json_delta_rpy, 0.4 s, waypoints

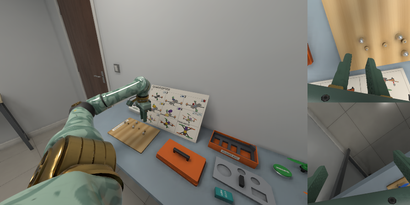R 397 -378 138, 0 -1 -100, 0 100 -1, 110. L 361 556 139, 0 0 -100, -4 100 0, 25. Base. Head 60 26. Camera 155 81 501, 45 77 -44, 86 -50 0

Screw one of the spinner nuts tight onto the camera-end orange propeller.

{"right": {"position": {"x": 1.3, "y": -1.2, "z": -1.1}, "rotation": {"roll": 0.1, "pitch": 0.0, "yaw": 0.0}}, "left": {"position": {"x": 1.3, "y": -1.1, "z": 0.2}, "rotation": {"roll": 0.2, "pitch": 0.2, "yaw": 0.0}}, "base": {"forward": -2.9, "left": 2.0, "turn_left": 0.6}, "head": {"pan": -0.1, "tilt": 0.0}}
